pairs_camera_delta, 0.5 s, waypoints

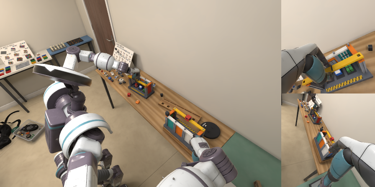R 259 304 694, 11 72 68, 13 -69 71, 119, tips 21 -14 152, 30 130 154, 6 130 154. L -38 -137 1463, 12 69 72, -62 62 -48, 6, tips 22 -39 153, 24 -74 155, 9 -56 79. Camera 1065, -11 -72 -68

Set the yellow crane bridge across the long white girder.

R: position x=+0 y=+0 z=+0 thumb thumb_x=+0 thumb_y=+0 thumb_z=+0 index index_x=+0 index_y=+0 index_z=+0 middle middle_x=+0 middle_y=+0 middle_z=+0 | L: position x=+1 y=+8 z=+8 grip=-6 thumb thumb_x=+1 thumb_y=-11 thumb_z=-3 index index_x=+1 index_y=+10 index_z=-3 middle middle_x=+0 middle_y=+1 middle_z=+1
